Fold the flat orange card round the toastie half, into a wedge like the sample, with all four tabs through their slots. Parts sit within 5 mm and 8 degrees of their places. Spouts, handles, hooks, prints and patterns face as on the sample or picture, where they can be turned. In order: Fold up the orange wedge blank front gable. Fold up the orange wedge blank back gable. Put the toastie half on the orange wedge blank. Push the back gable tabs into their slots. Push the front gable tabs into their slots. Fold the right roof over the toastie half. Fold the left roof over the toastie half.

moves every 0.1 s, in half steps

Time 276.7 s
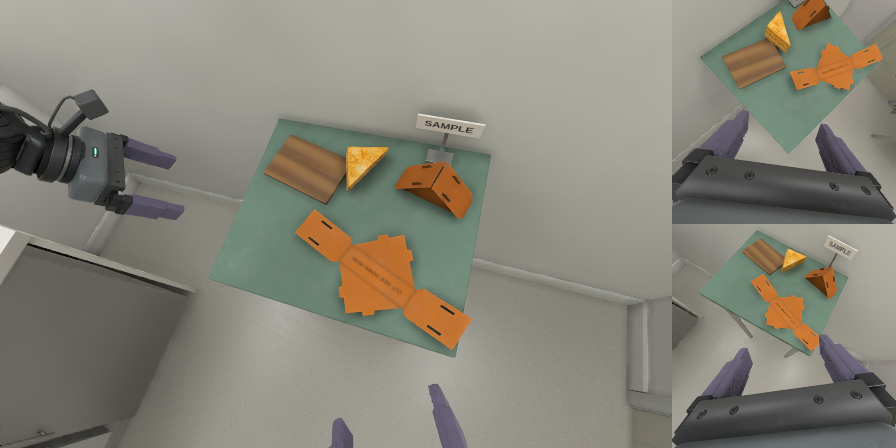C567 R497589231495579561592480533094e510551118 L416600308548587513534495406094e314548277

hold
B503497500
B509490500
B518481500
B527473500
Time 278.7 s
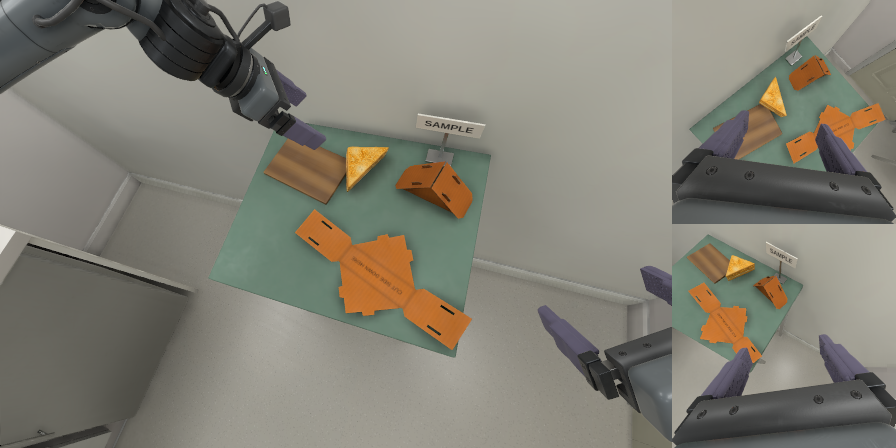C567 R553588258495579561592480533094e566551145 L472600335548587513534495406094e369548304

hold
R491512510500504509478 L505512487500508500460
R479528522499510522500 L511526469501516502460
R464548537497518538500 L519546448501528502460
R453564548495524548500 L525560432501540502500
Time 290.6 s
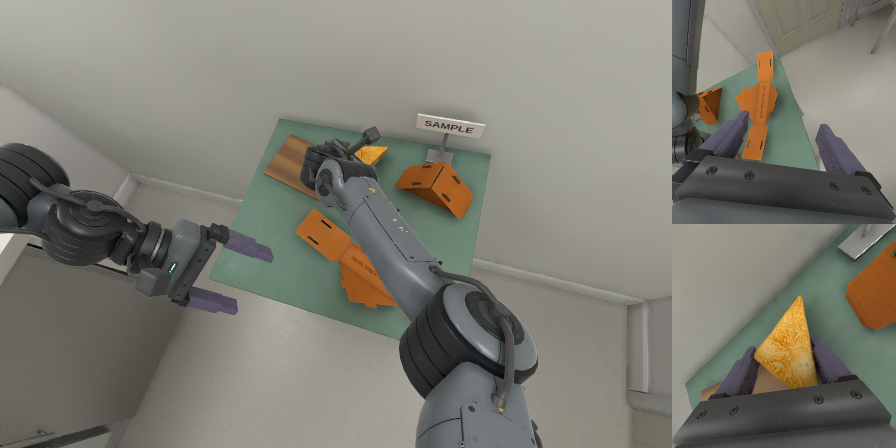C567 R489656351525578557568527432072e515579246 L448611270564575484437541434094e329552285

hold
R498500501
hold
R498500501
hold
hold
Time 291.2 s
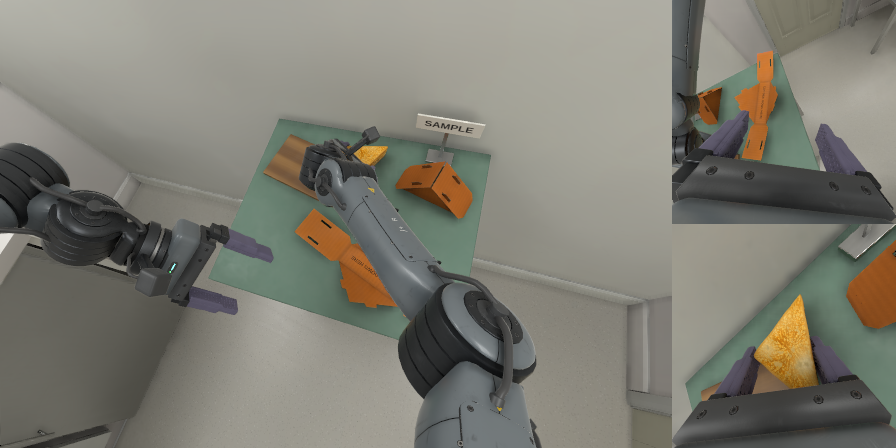C567 R489656351525578557568527432072e515579246 L448611270564575484437541434094e329552285

R498500501500500500497
hold
hold
hold
R500500500501500502497
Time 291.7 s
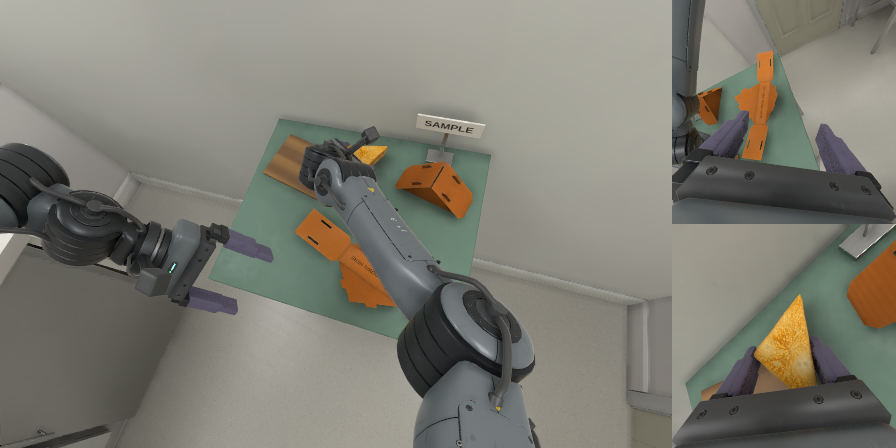C567 R488656351525578557568527432070e515579247 L448611270564575484437541434094e329552285

hold
R502500499500500500497
R500500500499500498497
R500500500500500500497
R500500500500500500497
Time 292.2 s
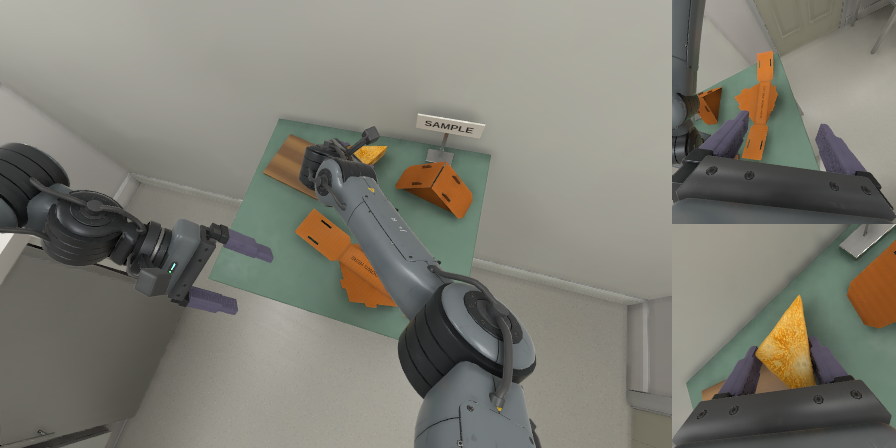C567 R488656351525578557568528432066e515579246 L448611270564575484437541434094e329552285

R500500500500500500497
R500500500500500500497
R500500500500500500497
R500500500500500500497
R500500500500500500497
R500500500500500500497
R500500500500500500497
R500500500500500500497
R500500500500500500497
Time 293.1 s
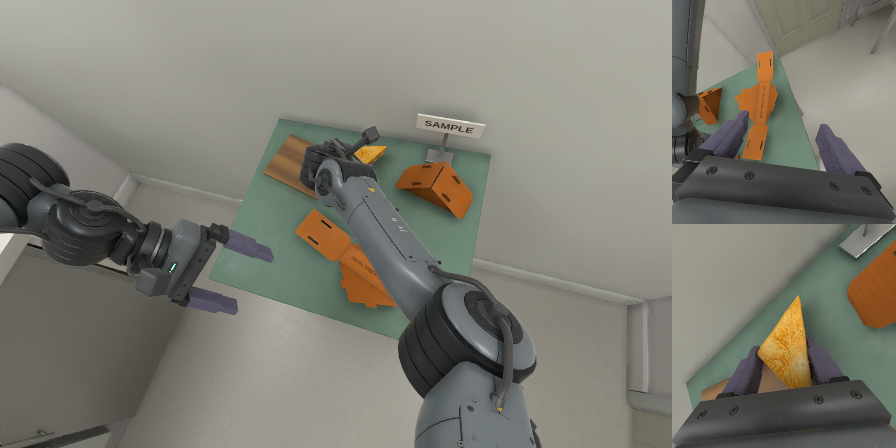C567 R489656351525578557568528432060e515579246 L448611270564575484437541434094e329552285

R500500500500500500497
R500500500500500500497
R500500500500500500497
R500500500500500500497
R500500500500500500497
R500500500500500500497
R500494500500500500497
R499486498500500500497
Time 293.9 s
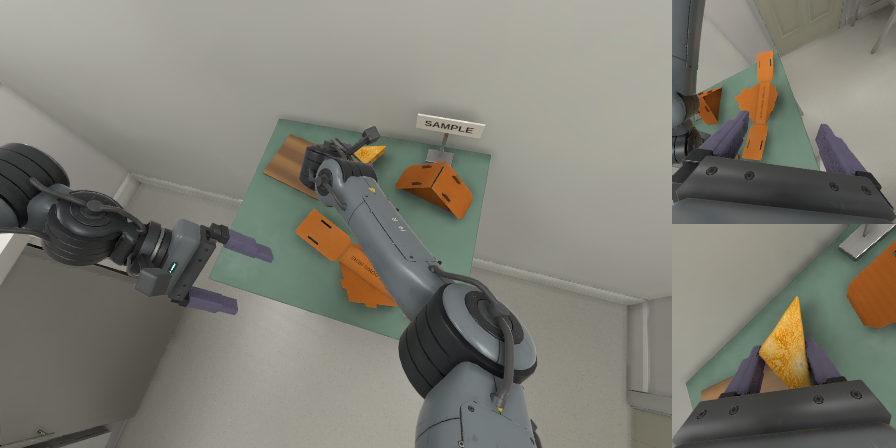C567 R489656351525579557568527432057e515579246 L448611270564575484437541434094e329552285

R496470491500498500497
R493452479499496503497
R489444464495488509497 L505500496
R483442446490476513497 L511500491
R481444430486466519497 L519500483
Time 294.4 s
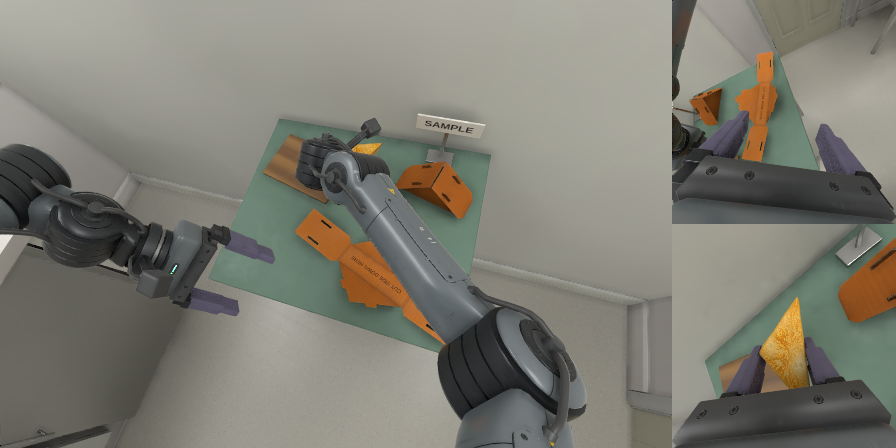C567 R485643342514582556573529438055e526582239 L449611270564575484437541434094e330553285

R478452420485458526497 L528500475
R477462412486454528497e514536437 L534500472
R477468406489452529497 L536500472
R477474401489452531497 L530502474
R476478399490452533497e542500460 L524500481
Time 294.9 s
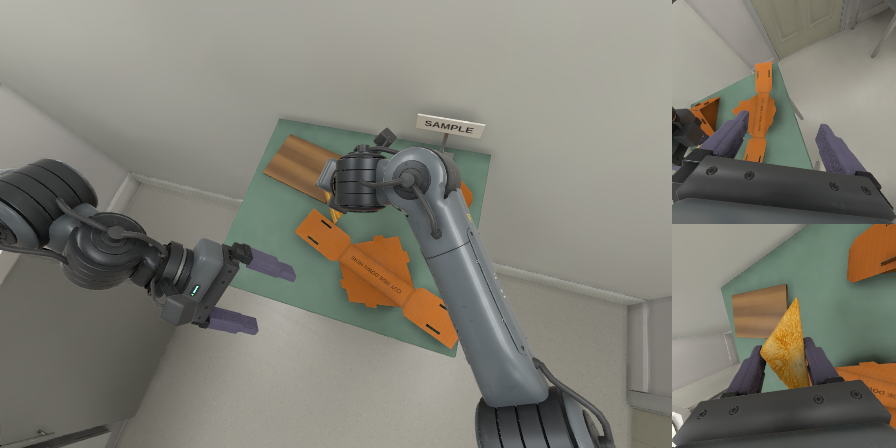C567 R479632318471585543584545469054e533589223 L458611262564575484437541434094e340559289

R476480399493452534497e564482461 L515500489
R477482397495452535497e578468460
R478484394498454536497e568472455 L502500499500500500497
R478484394499454538497e554478453
R476486395501454539500e542480456
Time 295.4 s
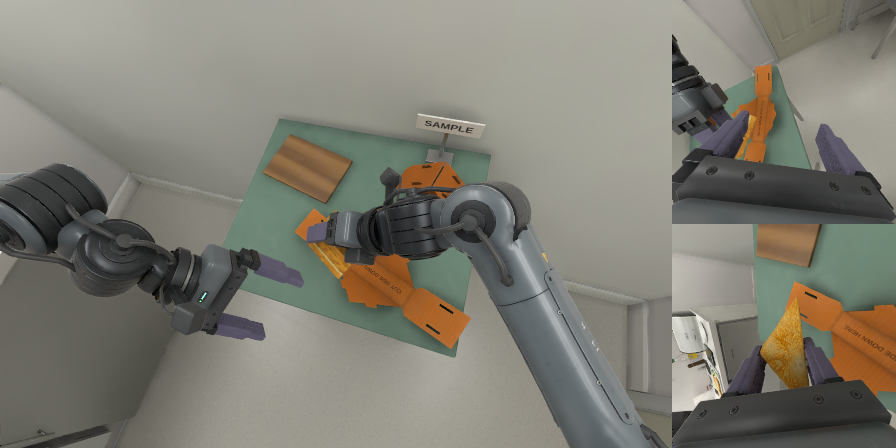C567 R473628289431570518572570502054e550584210 L460611261564575484437540434094e342560290

R479486396502456540497e537478460
R481488395503460542500e532482464 L500500500500500500497
R485488400505462541497
R489490413505468537500 L500500500500500500497
R491494439505478526500
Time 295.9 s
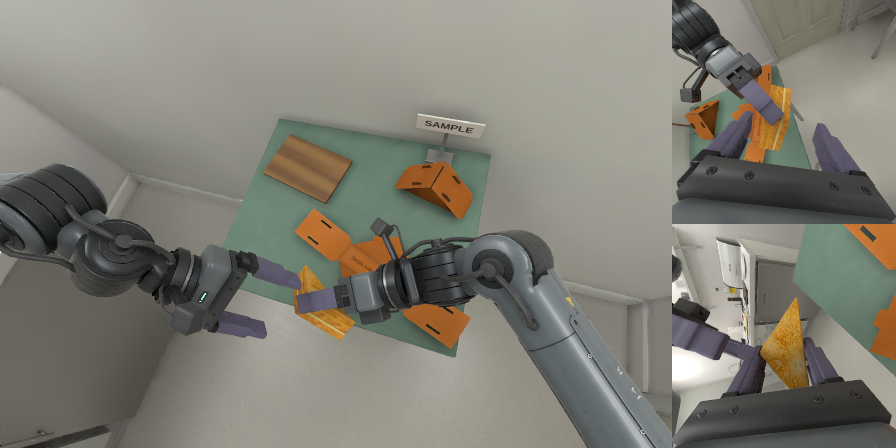C567 R469624262409540491537589526053e557580201 L460611261564575484437541434085e342560290

R494496466503488516497e507492497 L498500501500500500497
R498498486501494508500e511486504
R501500497501498502497e507490506 L500500500500500500497
hold
R500500500498500501497 L500500500500500500497
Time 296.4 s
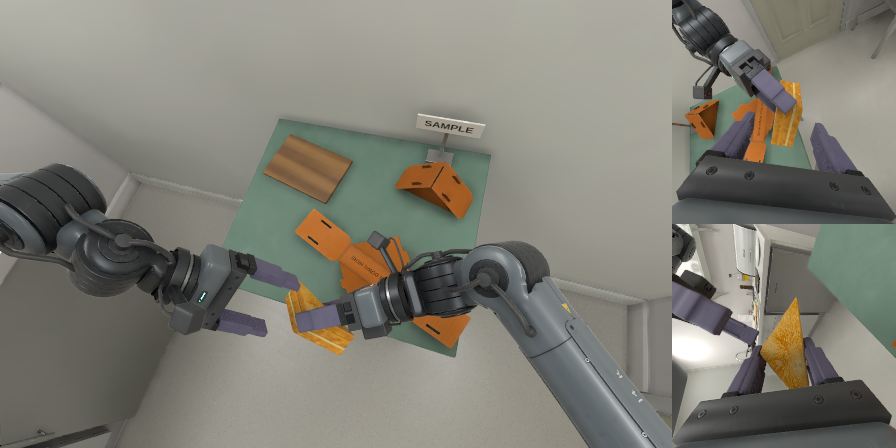C567 R468624257407533486528591530053e559578201 L460611261564575484437541434079e342560290

R500500500
R500500500500500500497 L500500500500500500497
hold
R500500500500500500497 L500500500500500500497
hold
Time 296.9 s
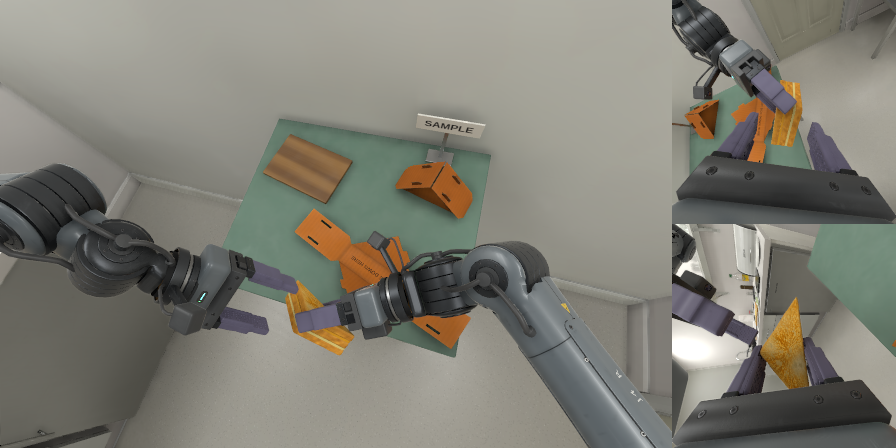C567 R468624257407533486528591529053e559578201 L460611261564575484436541434070e342560290

R500500500500500500497 L500500500500500500497
hold
R500500500500500500497 L500500500500500500497
hold
R500498500500500500497 L500500500500500500497
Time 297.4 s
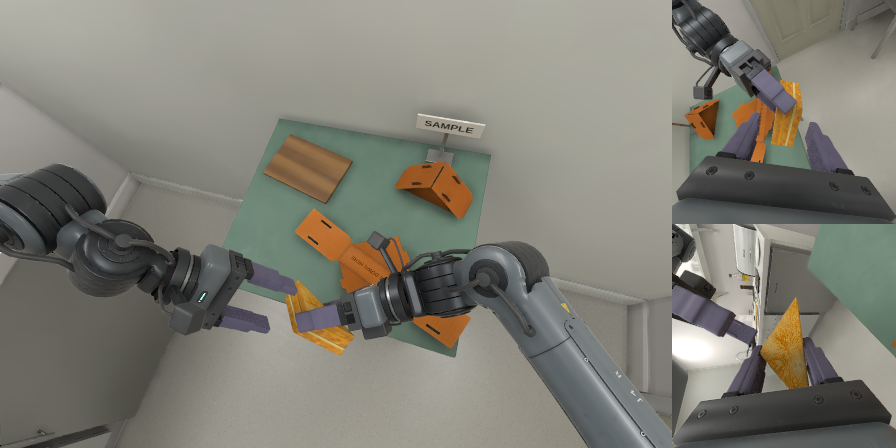C567 R468624257407533486528591529053e559578201 L460611261564575484436541434064e342560290

hold
R500500500500500500497 L500500500500500500497
hold
R500500500500500500497 L502500499500500500496
L504508498499500498500
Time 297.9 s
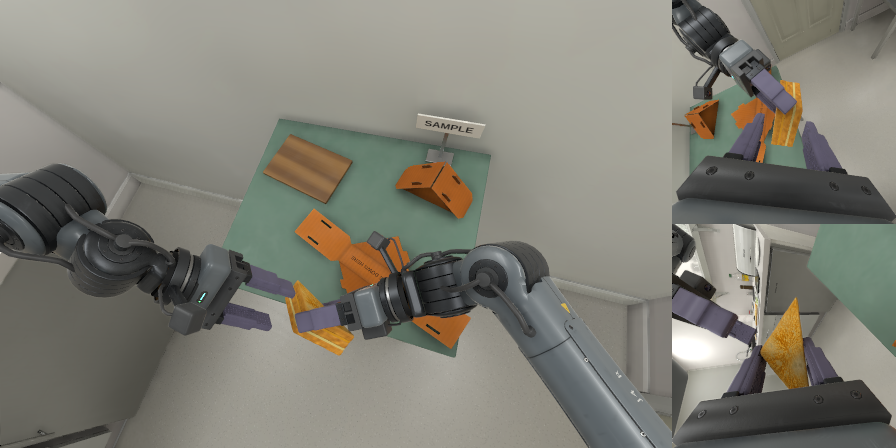C567 R468624257407533486528591529053e559578201 L460611261564575484436541434054e342560290

R500500500500500500497 L506518498498500496500
L511530495497500497500
R500500500500500500497 L518536492496500495500
L525536492497500493500
R500498500500500500497 L525534492498500494500
